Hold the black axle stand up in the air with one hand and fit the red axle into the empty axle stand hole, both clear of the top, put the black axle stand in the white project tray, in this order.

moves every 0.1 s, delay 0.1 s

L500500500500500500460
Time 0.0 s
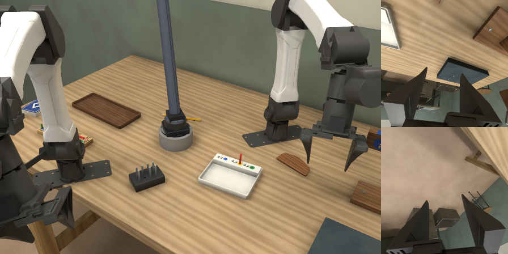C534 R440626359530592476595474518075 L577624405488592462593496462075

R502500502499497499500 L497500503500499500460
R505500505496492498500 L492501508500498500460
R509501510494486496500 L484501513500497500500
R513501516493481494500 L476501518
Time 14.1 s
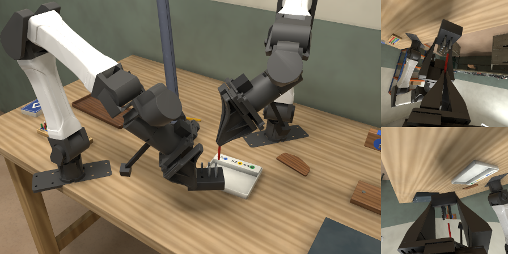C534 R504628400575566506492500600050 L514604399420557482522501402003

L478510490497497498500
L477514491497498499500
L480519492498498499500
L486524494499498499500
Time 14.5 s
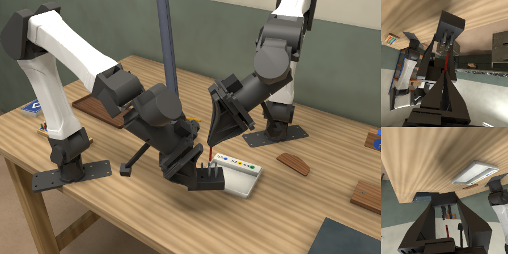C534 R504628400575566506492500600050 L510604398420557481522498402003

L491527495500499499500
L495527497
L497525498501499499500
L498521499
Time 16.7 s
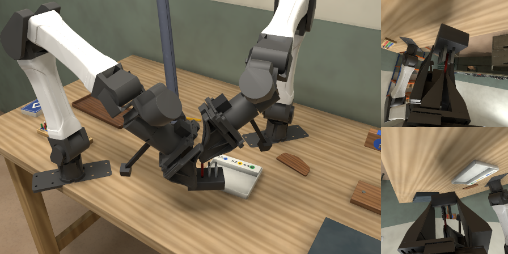C534 R504628400575566506492500600050 L505614398421558481523499403003

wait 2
L500510499
L500512499502501498500
L500514499
L500515499
L500513499502500498500
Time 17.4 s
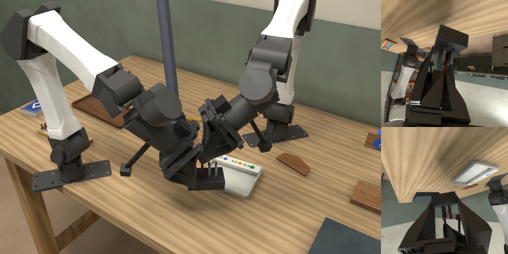C534 R504628400575566505492500600050 L505615398421558481522499402003

R510490496498500496500
L500510500
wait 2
L500507499500500499500
L500504499498500499500
L500503499497500500500
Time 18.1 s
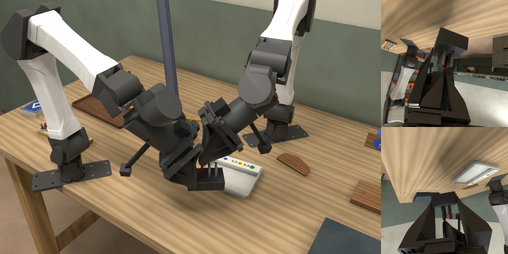C534 R504628400575566505492501600050 L505616398421559482522500402003

L500502498496501501500
L500503498
L500504498
L499508498
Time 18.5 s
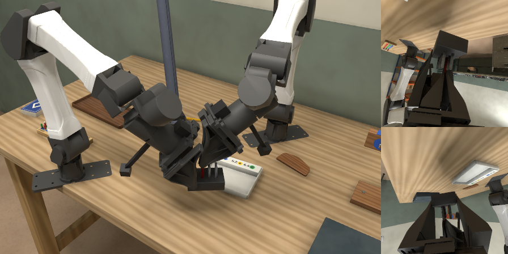C534 R504628400575566505492501600050 L506617398421559482522499402003

L499511498
L499513499498500500500
L500512499499500500500
R510489496 L500510499
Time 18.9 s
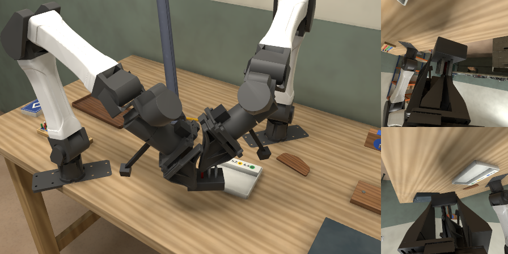C534 R504629400574567505493501600050 L505620397421558481522498402003

L501510500500500499500
hold
hold
L501509501501500499510
L501509501501500499506
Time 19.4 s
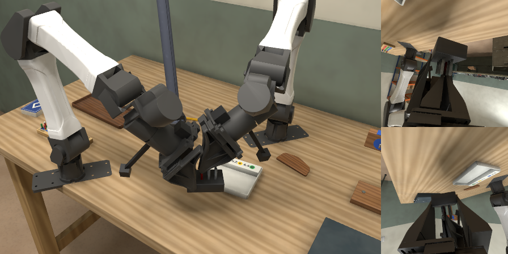C534 R504629400574567504493501600050 L505620397421558481522498402003

hold
hold
L501506501
L502498501
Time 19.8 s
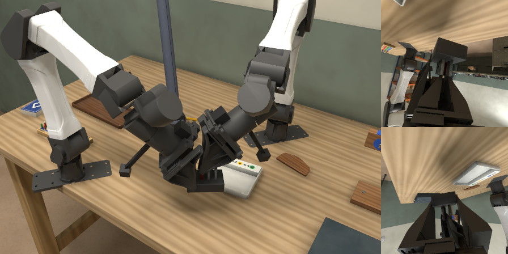C534 R504629400574567504493501600050 L505620397421558481522498402008

L503489502
L506483502501499499500
L510476502501498498500
R511487497498501495500 L518472497501495497500
R512487497498503494500 L530470493500491495500
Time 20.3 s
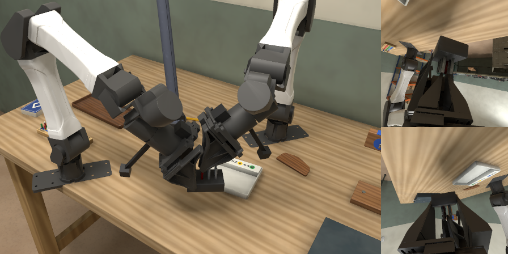C534 R504629400574567505493501600050 L506619398421559481522499403008

R514488501497506494500 L544470488500486493500
R516489508496509494500 L557474485501482491500
R522491521497512493500 L565480484504480490500
R526494535498515493500 L568486485507479489540
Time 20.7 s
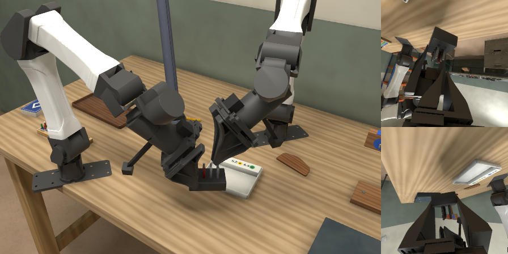C534 R505629400574567503495501600050 L513612395425561476530499405008

R529501546500519494500 L564490487507481490540
R532506550502523495500 L554492488507484492540
R534507545502527493500 L540497490505488494540
R535508537503529492500 L527500491504492496527
